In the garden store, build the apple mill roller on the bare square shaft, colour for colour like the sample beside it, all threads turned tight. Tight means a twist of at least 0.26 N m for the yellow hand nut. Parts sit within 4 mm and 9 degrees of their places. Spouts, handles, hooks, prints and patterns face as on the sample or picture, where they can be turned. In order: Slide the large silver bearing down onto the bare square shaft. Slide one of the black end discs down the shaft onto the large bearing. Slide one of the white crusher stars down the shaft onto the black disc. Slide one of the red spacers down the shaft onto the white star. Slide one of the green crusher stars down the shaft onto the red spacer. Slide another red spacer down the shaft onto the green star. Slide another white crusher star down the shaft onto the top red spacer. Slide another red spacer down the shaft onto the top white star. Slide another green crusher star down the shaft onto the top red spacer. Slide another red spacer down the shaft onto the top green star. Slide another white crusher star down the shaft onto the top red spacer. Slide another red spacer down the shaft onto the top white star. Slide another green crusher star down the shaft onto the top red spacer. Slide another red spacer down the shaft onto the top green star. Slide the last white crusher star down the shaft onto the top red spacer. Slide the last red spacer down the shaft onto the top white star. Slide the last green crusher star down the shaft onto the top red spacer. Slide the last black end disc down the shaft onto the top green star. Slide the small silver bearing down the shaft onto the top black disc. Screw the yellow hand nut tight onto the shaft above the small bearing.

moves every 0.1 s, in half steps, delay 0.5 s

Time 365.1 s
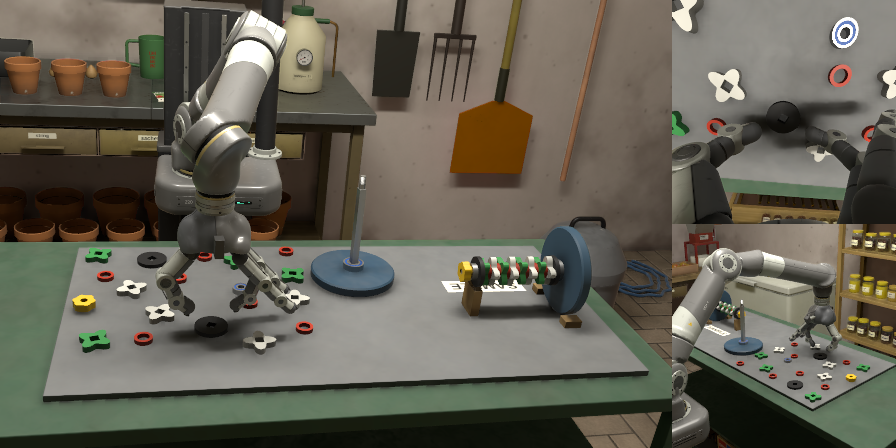C524 R465666519500600500596500527055t500459664i530623659m500538666r470622659e469578617

R500508500t500504495i500503497m500496496r500501499
R500508500
Rt500500501i500505495m500502501
Ri500503498m500498502r500497502
R500500500t500501503i500499501m500496501r500493506
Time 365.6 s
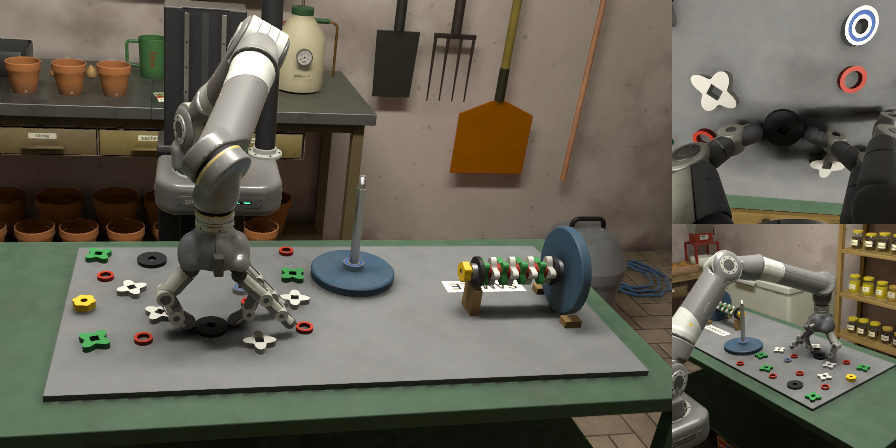C524 R465673520500600500596500527051t500461662i530621660m500536665r470623658e470579615

Rt500502500i500497502m500495498r500492506
Rt500503498i500496504r500493505
Ri500496503r500493505
Ri500496503r500495504
Ri500498502r500495503
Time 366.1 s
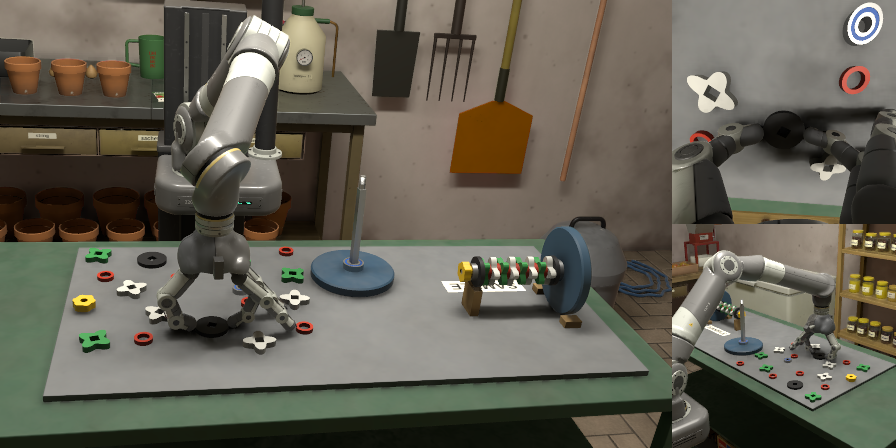C524 R465674520500600500596500527049t500462661i530621660m500535663r470622659e470580615

R500500500r500494504
R498492499t500503499r500494504
R500480500i500499501
R505460504i500497502r500494504
R513442512500498500500r500494503
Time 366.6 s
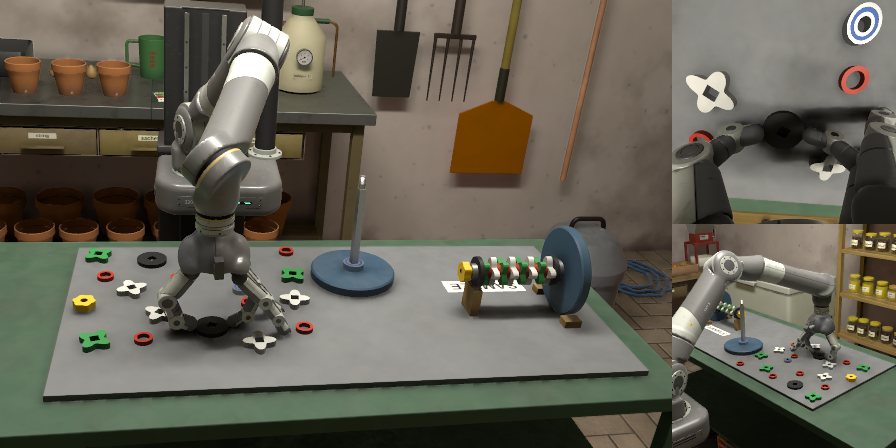C524 R465674520500600500596500527048t500463660i530614666m500534662r470613666e470580615

R523426521500494500500r500495503
R531418530502490501500e505470535
R539414536502484501500m500497498r500499501
R545416540502482501500t500502499r500501500
R546418542500482500500r500501499
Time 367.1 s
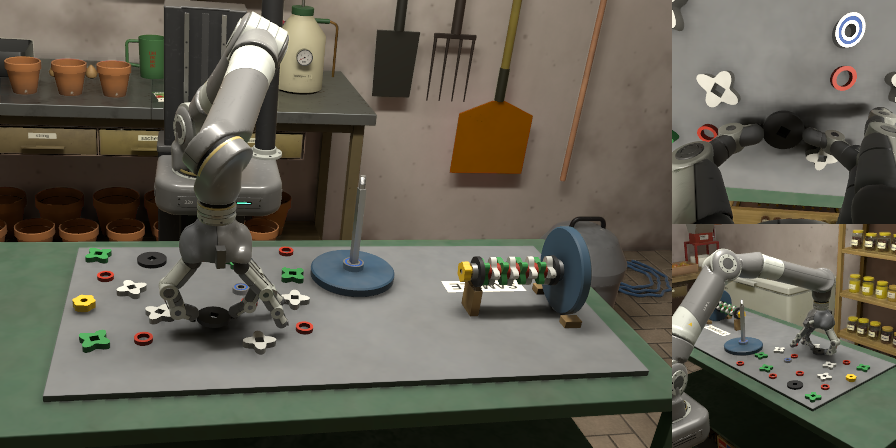C524 R466668520500600499596500527048t500463660i530612667m500534662r470606670e470578617

R546420542500482500500i500505496r500501499
R550422544502482501500r500501499
R552424544502482501500
R554430549502482501500e506482535
R559436555502482501500
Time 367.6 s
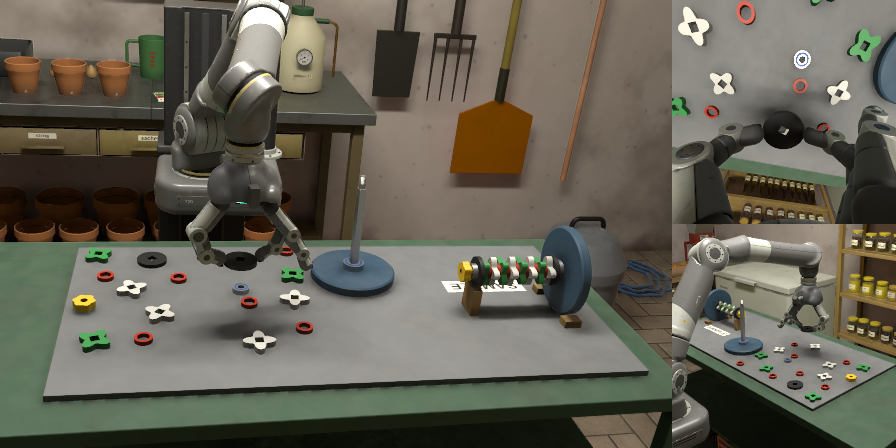C524 R476645529500600499592500539048t500463660i530608670m500534661r470603672e469569627

R564448558502482501500
R568458561502482501500
R573470565502480501500
R574482567502482501500
R574496567500482500500
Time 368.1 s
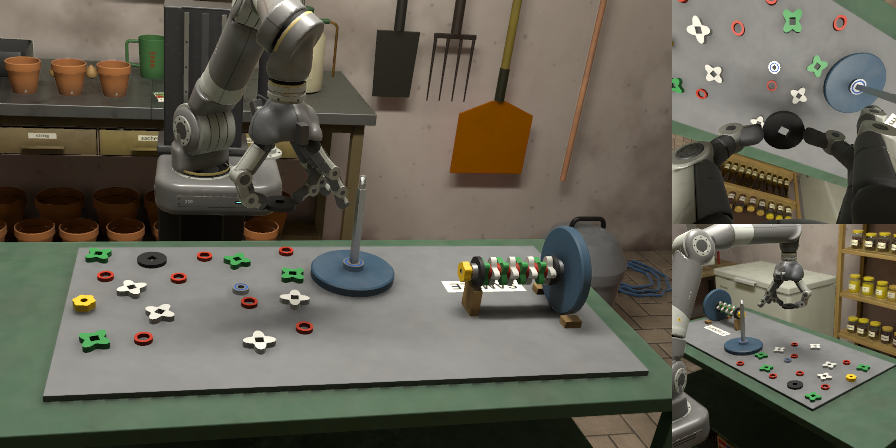C524 R490624542500600499584500555048t500463660i530607671m500534661r470604672e469561638

R571506564500484500500
R563512556502488499500e511496528
R550516544502492499500e512500522
R533514530
R518508518
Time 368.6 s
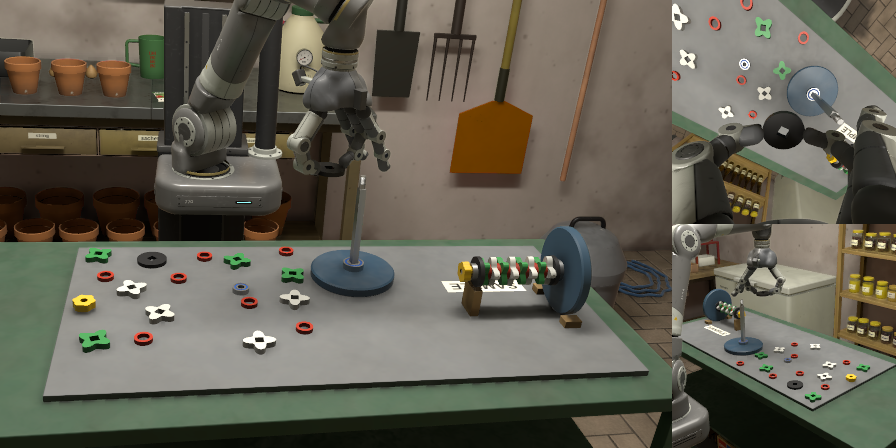C524 R510615560500600500573500568048t500463660i530607671m500534661r470604672e469557649

hold
hold
hold
R500500500
R500500500500502500500
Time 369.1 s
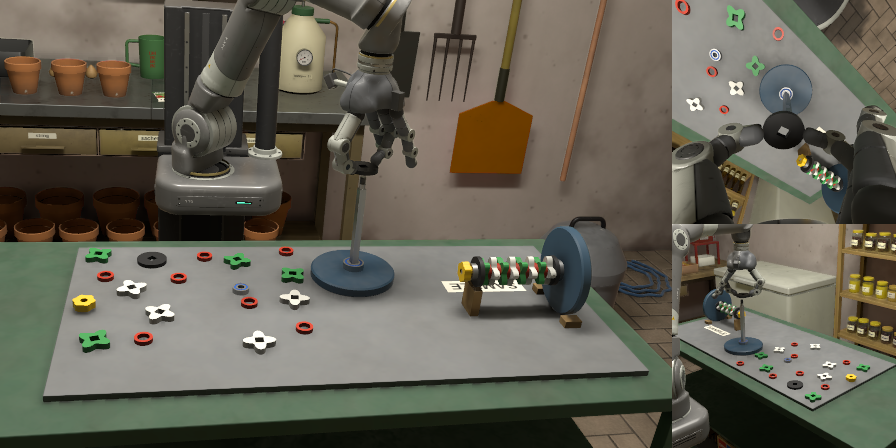C524 R524618573500600500567500574048t500463660i530607671m500534661r470604672e471555656

R499506502500508500500
R496510505500514500500
R497514503500510500500
R499516502
R500524500
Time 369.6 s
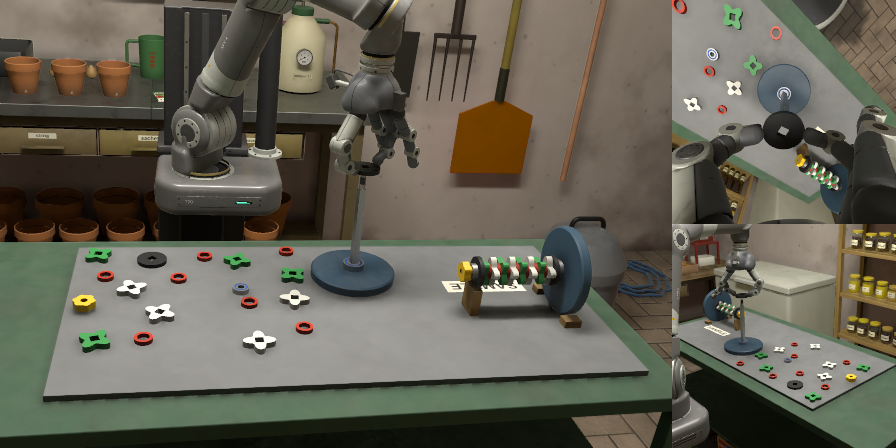C524 R525619573500600500567500574048t500463660i530607671m500534661r470604672e472555656

R500526500
R500528500
R500528500497500497500
R498532501487500488500
R495538503479500479500
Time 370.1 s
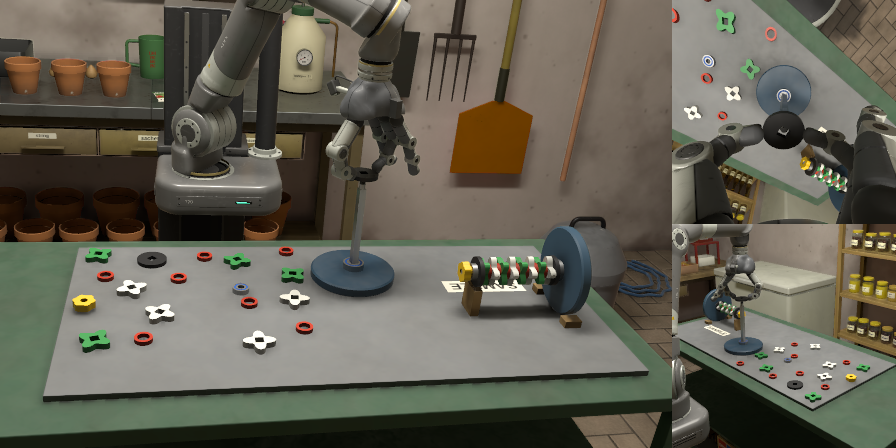C524 R524623574500600500572500569048t500463660i530607671m500534661r470604672e471555657

R495548503474502476500
R498554501472502473500
R495552503472500473500
R497552503472500473500
R497550503472500473500
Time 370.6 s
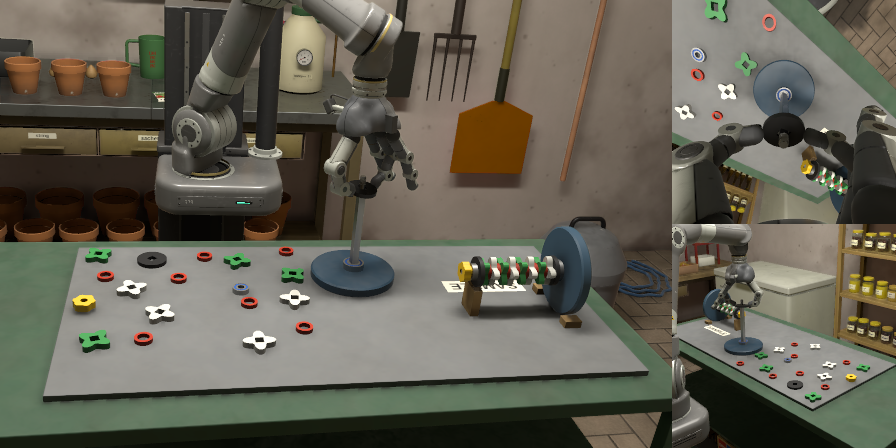C524 R524631574506600494572500570048t500463659i530607671m500534660r470604672e468553659

R497544503474500476500
R497540503484500485500
R498540501493500494500
R498546499
R498552499t500503499i500507495r500501499
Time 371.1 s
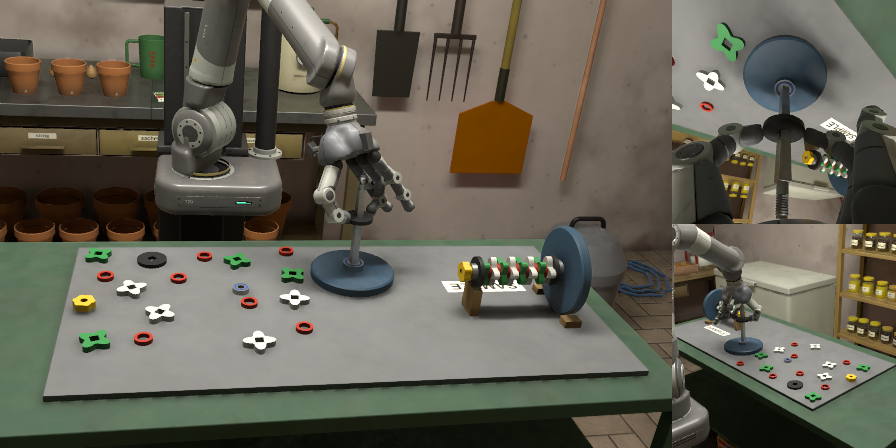C524 R524645574529591469572500569048t500463659i530607671m500534660r470604672e452547669

R500548500
R498540499
R499528502r500501500
R500518500t500502499i500503498m500498499
Rt500501500i500501500m500499500
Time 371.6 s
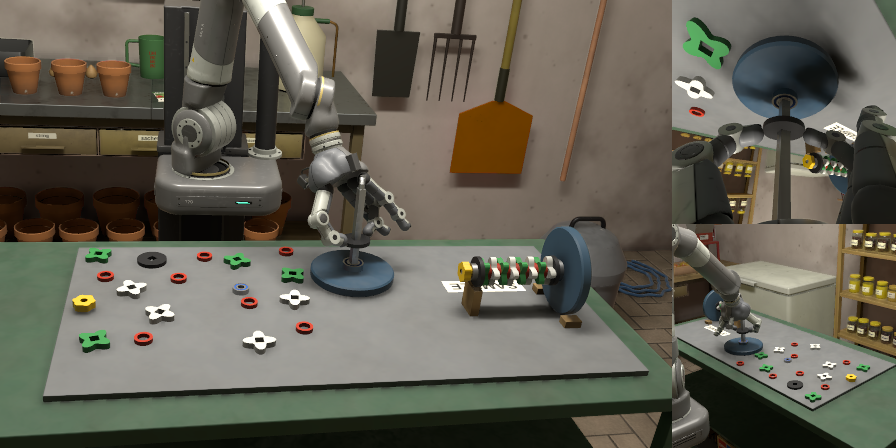C524 R524658574538584461572500569048t500463659i530608670m500534661r470604671e450547669

R500500500t500499501i500499500m500501501r500499500
R500494500t500498504i500499501m500502504
R500494500t500497505i500497502m500503506
Rt500497505i500502499m500504506r500505497
Ri500509493r500511493
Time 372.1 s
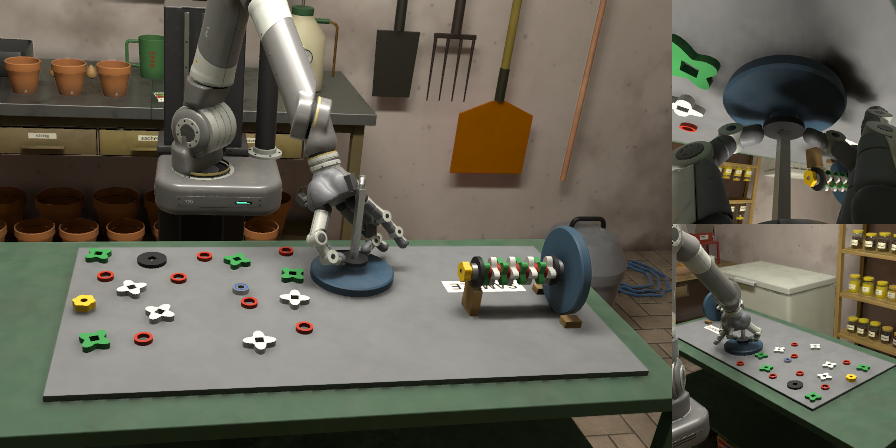C524 R524665574538584461572500569048t500463659i530611668m500534661r470606671e454548667

Ri500511492r500515490
Ri500510492r500513491
R498498499i500509492r500508494
R495492503t500499500i500505496r500505496
R488484505i500505496r500503497
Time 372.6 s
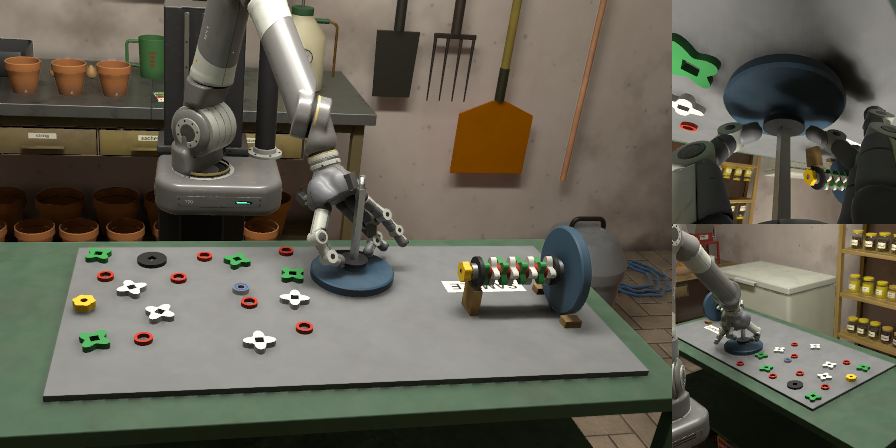C524 R524664574538584461572500569057t500459666i530613667m500540668r470609668e453548667

R468482516
R448484522t500502497m500496494r500502499
R427492508t500505492m500495493
R415498484501500502500m500496493
R412502460507504506500m500496497
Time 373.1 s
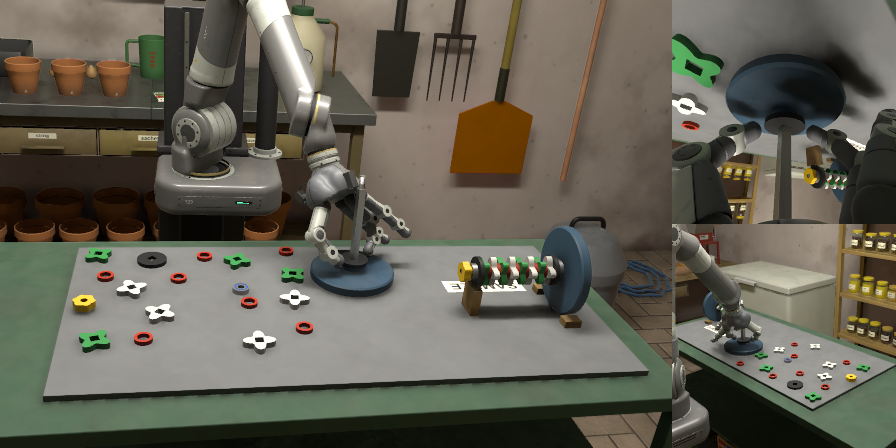C524 R523663574538584460572500569058t500458666i530621660m500540668r470623659e453547667

R414502446514510510500m500496499
R418502439516512515500t500501499
R419504433518514516500t500502500e550510458
R419504433518514516500t500503501e560516451
R429502438516512515500t500500502i500502498m500497499r500499501
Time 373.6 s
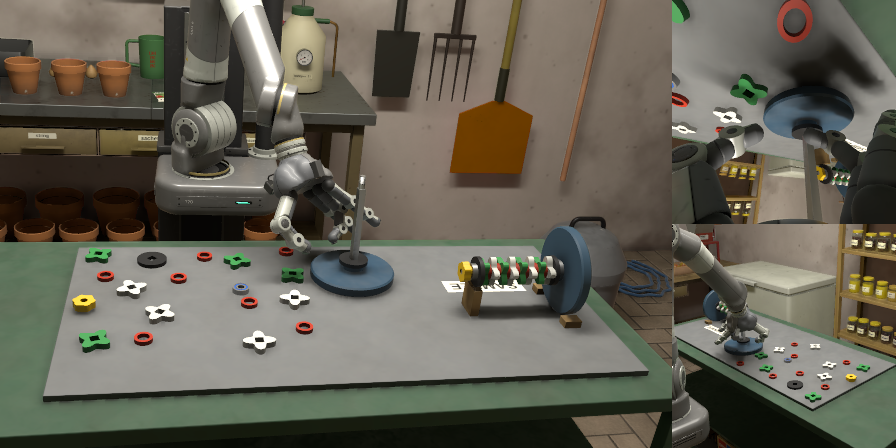C524 R505660574537584461573500569048t500463659i530623659m500534661r470625657e441545672

R455502462510508509500t500503500i500499501m500492497r500496504
R485500487t500502500i500503497m500501500r500499500
Ri500503497m500503501r500501499
R502500501r500504497
Ri500503497
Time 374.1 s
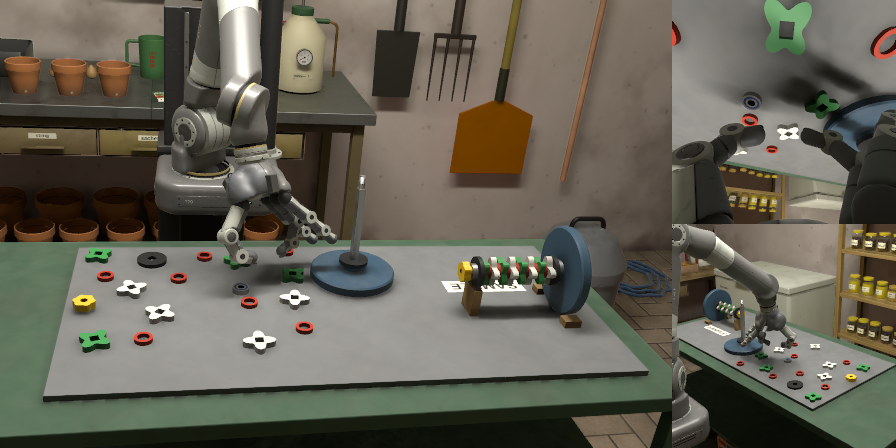C524 R480661556520594473580500559042t500465658i530623659m500530660r470625657e453549660

Ri500504496r500502498
R499500498501500502500
R496500493
R495500490501500502500
R493500488503500503500e501504484
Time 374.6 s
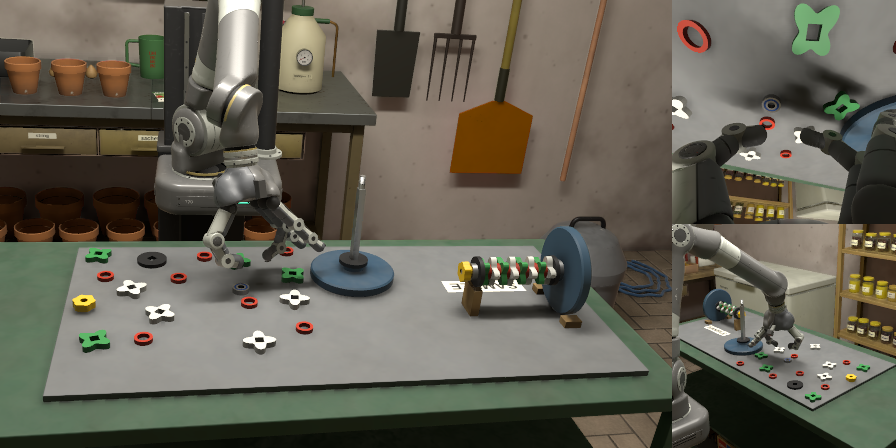C524 R478662554519595474581500558040t500467658i530622660m500530660r470624658e454549658

R490498483505500506500e500506479
R487500480505500506500e502508478
R485502479505500506500e503508474
R481502478507502506500e502510471
R481502474506502508500e501512469
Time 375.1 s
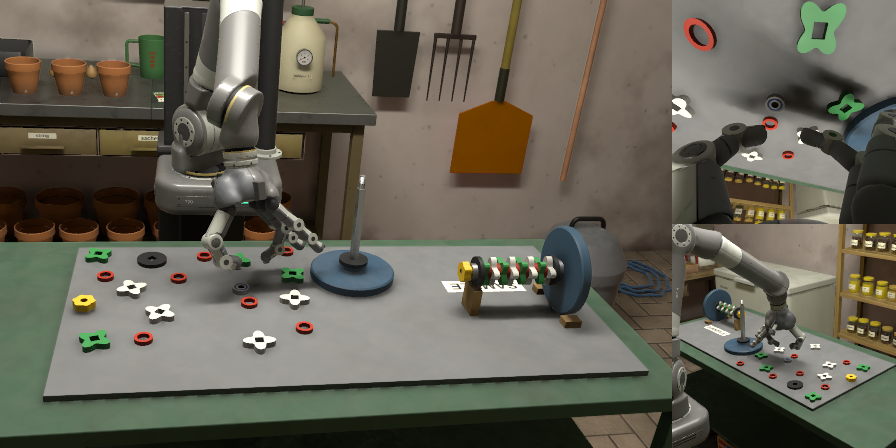C524 R477662552516596476581501558040t500467658i530622659m500531660r470625657e455550656

R477502472506502508500e498512464
R475502472507504506500e494512463
R471504471508504507500e491516460
R469504470508504507500e487516459
R467504470509504505500e485516458
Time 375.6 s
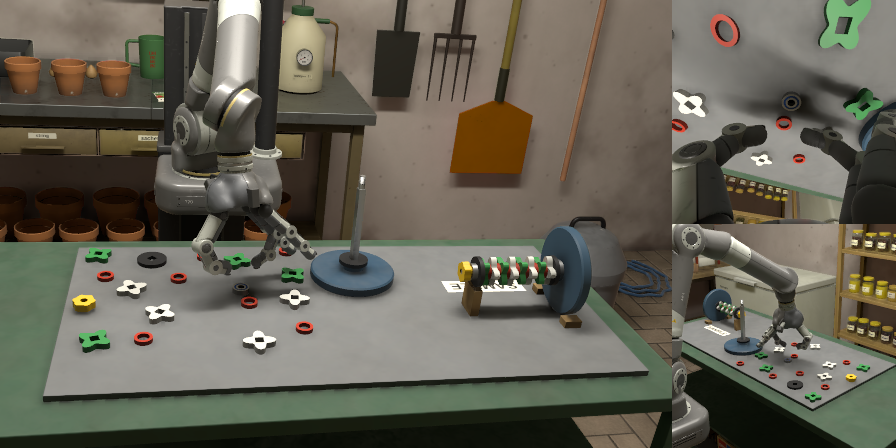C524 R473662547511597481582502558040t500467658i530622659m500531660r470625657e456552650

R465504471507504504500e483516460
R462504472507506504500e478518462
R462502474508508502500e475518464
R462502474506508502500e474516467
R463502477506506502500e473516469
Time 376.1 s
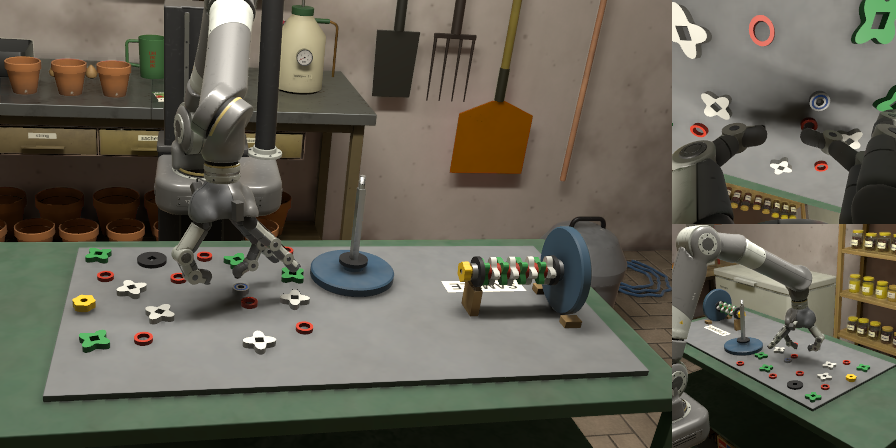C524 R465663539504599488583503555040t500467658i530622659m500531660r470625657e454556639

R462500479506506502500e473516471
R464498479504508501500e472514475
R468498482504508501500e473512480
R471498485504506501500e476512483
R474500488502504501500e481510486
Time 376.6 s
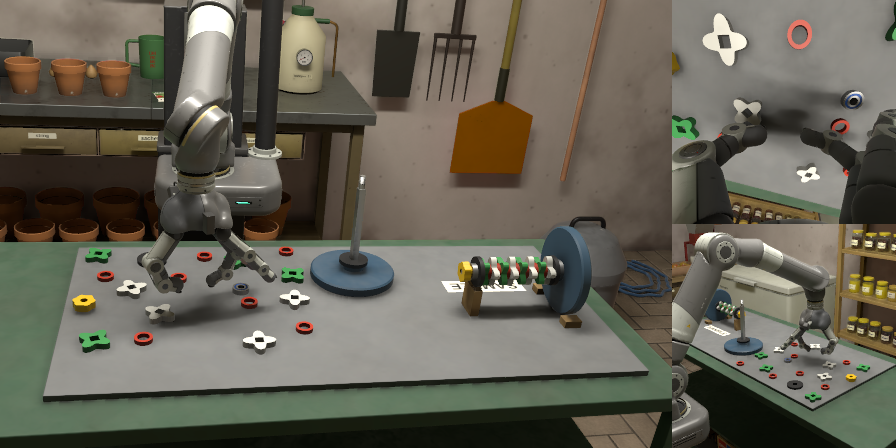C524 R454664531501600496587501550040t500467658i530622659m500531660r470625657e446562627

R479500492502504501500e484506489
R485498494e490504493
R491498495500502500500
R496500499
hold
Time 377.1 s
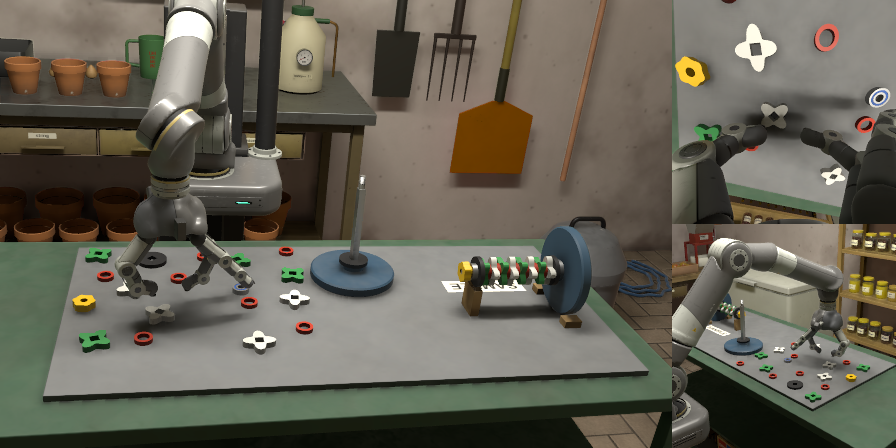C524 R445663527500600499589501545040t500467658i530622659m500531660r470625657e440565622

hold
R502510501
R501522502
R501540502501500498500
R501550502
R500540500
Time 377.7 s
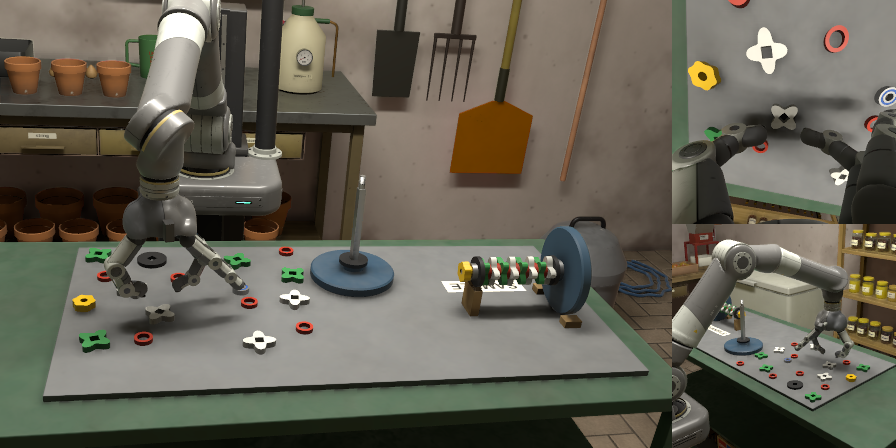C524 R442663525500600500590500543040t500467658i530622659m500531660r470625657e438566620

R500524500t500505500i500503497m500496500
R500512500t500506500m500495500
R498506499m500495500
Rt500503500i500503497m500495500
Rt500498500m500499500
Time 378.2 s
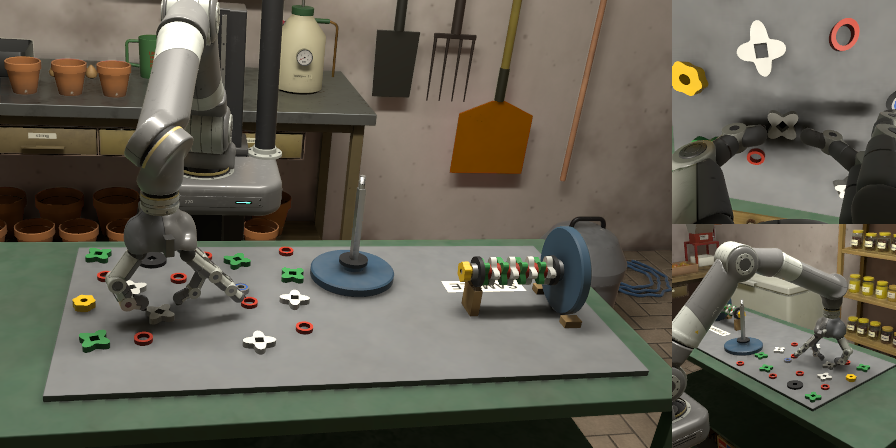C524 R443672526500600500590499543040t500467658i530622659m500531660r470625657e437568618

Rt500500499i500502498m500497499r500498502
Rt500502498i500499501m500494497r500493506
R500498500t500503498i500495504m500493497r500493506
R500490500i500493506m500495498r500492506
R501476502t500504499i500492506m500495499r500492506
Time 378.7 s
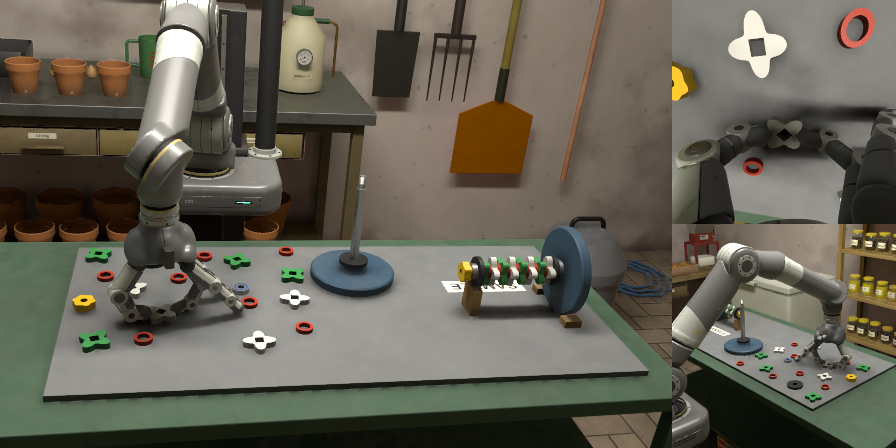C524 R443675526501600500590499543031t500472658i530621660m500526660r470625657e437569617

R512458510i500493505r500492506
R526442518500498500500r500492505
R543432531500492500500r500492505
R556430543500486500500r500493504
R566432552500482500500r500493504
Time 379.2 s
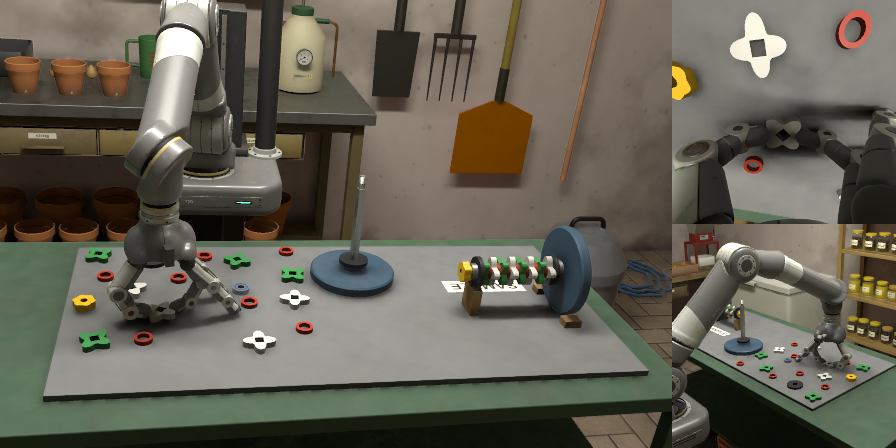C524 R443673526501600500590499543030t500471658i530615665m500524659r470616664e437568617

R572438554502478501500
R574444555502478501500
R576444555502478501500i500504497r500498501
R575444557502478501500
R576446555500476500500
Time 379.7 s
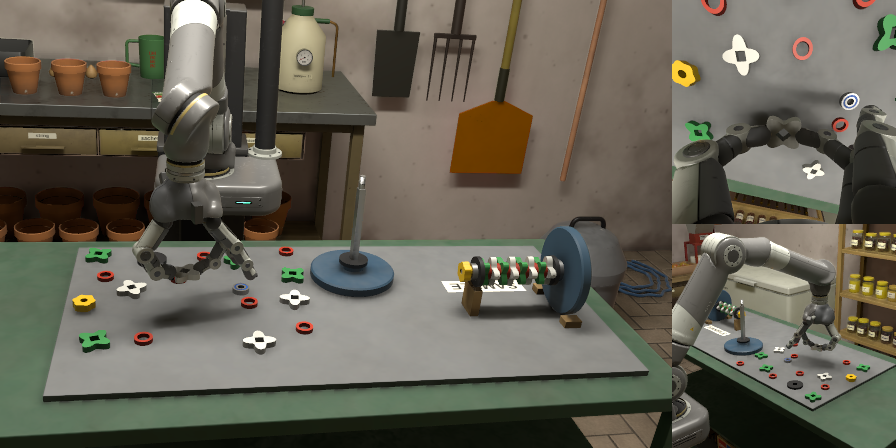C524 R453656534501600499587500550029t500472658i530606672m500524660r470604672e440561627

R574446555500476500500
R573446557502478499500
R576446555502478499500
R576448553502478501500
R580450554500478500500
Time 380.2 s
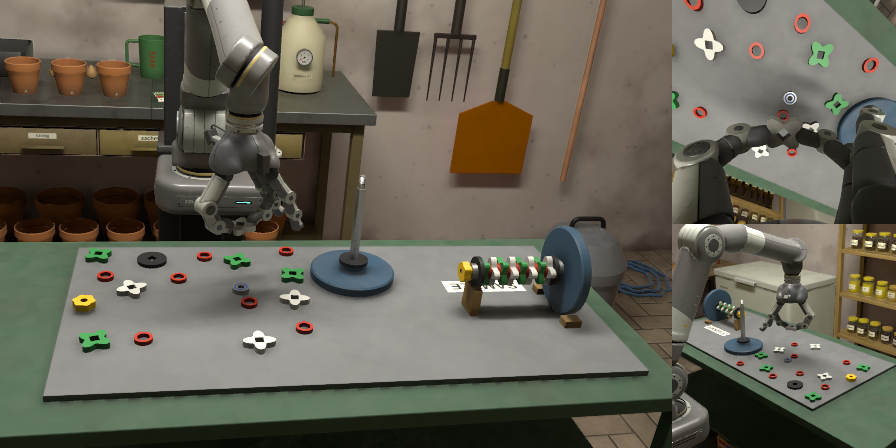C524 R474640550500600500574500567029t500472658i530606672m500524660r470600674e443554641

R583454551500478500500
R589458546502478501500
R591468537502480501500
R584486520501486498500
R571500506501492498500
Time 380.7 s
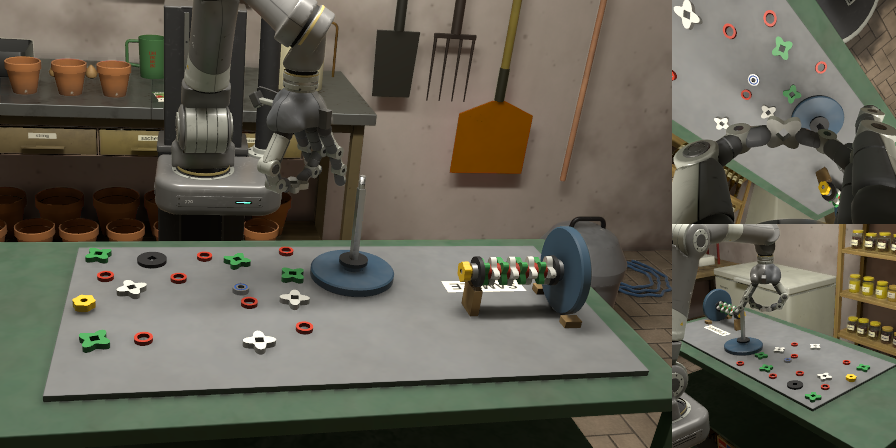C524 R495625565500600500557500582029t500472658i530605672m500524660r470600674e446550650

R547510497
R527512493500498500500
R509506496
R502500499
hold
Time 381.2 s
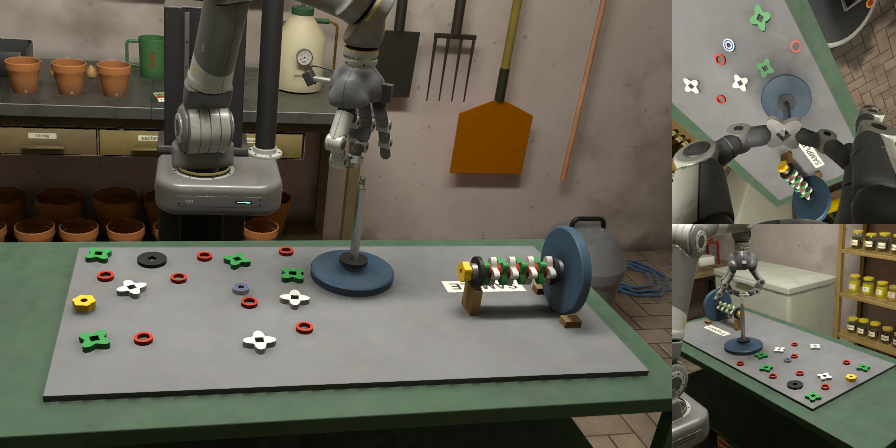C524 R521617575500600500542500591029t500472658i530605672m500524660r470600674e454553648

hold
R498508499
R496516499t500503499i500506496m500496498r500502499
R498518499t500502499i500507495r500503498
R500518500i500507495m500496499r500504497
R500522500i500507495m500497499r500505497
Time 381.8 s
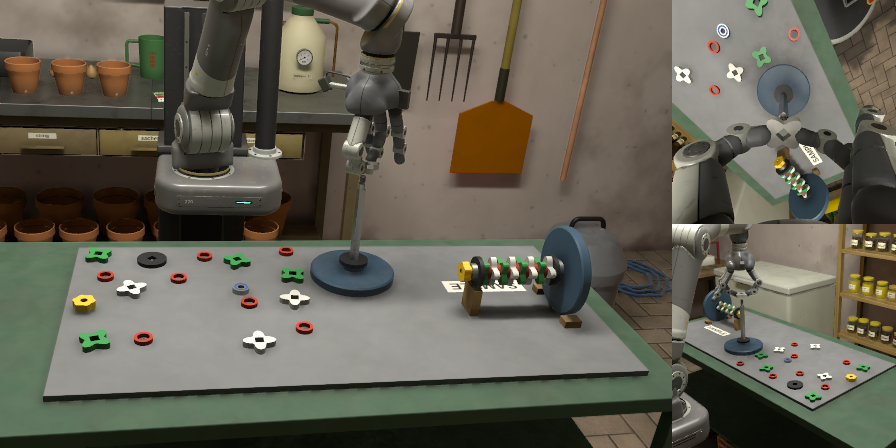C524 R525619574500600500541500591029t500472658i530605672m500524660r470600674e456554645

R500526500r500505497
R500528500i500506495r500504498
R500530500499500498500i500505496r500503498
R498532501494500484500
R496536501487500471500r500502499
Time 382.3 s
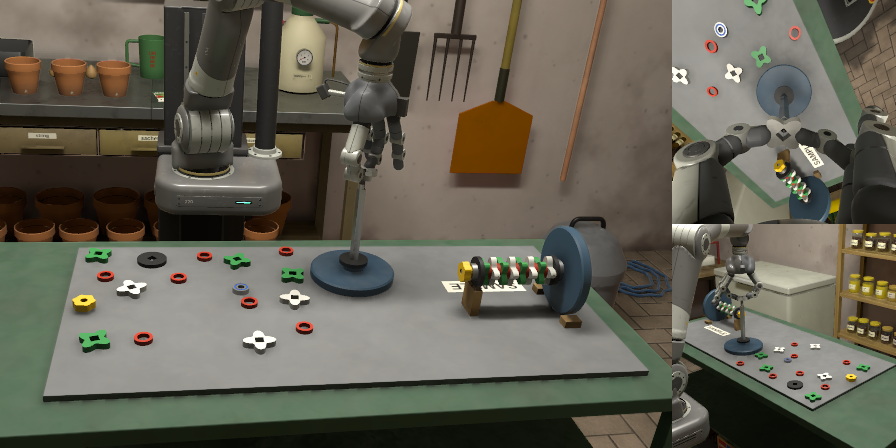C524 R524623574500600500541500591029t500472658i530608670m500524660r470603672e456554645

R498542501485500466500i500505496
R500546500485500465500i500505496
R500548500483500464500r500501500
R499548502483500464500
R499544502485500466500
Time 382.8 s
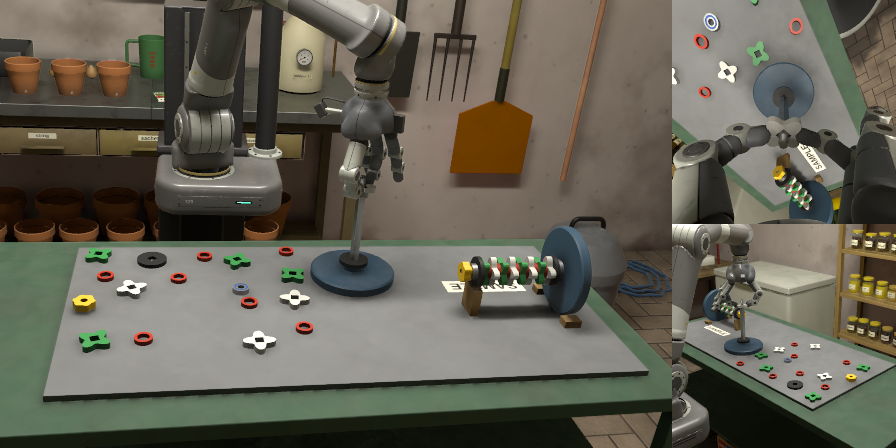C524 R524631574505600498541500591030t500471658i530611668m500525660r470608669e454553647

R498540499486500469500r500502499
R498536499490500478500
R498534499r500503497
R500542500r500504497
R500550500
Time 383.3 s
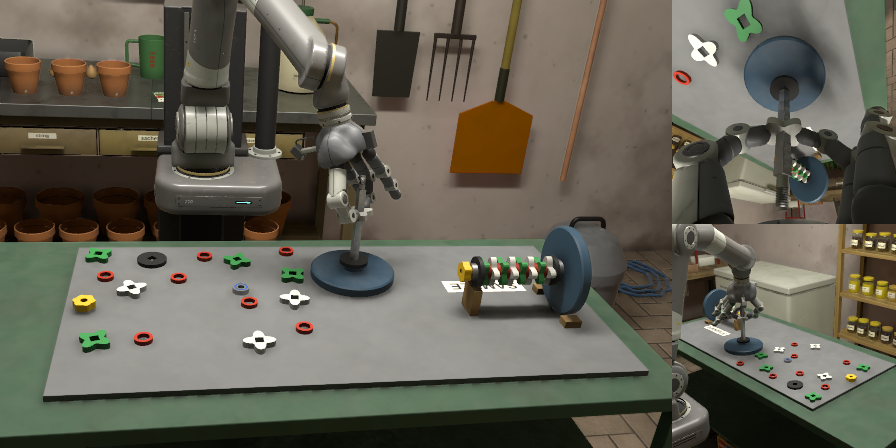C524 R525645574540590483541500591031t500471658i530611668m500525660r470611668e443547661

R500546500
R500538500
R500526500
R500516500t500502500
R500508500t500501500i500502499m500498500
